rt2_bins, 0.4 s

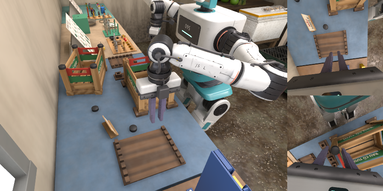R 274 -148 193, 7 -4 -100, 52 85 0, 56. L 459 382 215, 0 1 -100, -100 -2 0, 20. Base. Camera 632 771 667, -24 -73 -64, -95 31 -1

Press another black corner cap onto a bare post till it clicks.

0 128 128 143 128 128 128 144 128 128 128 128 128 128 216 128 128 128
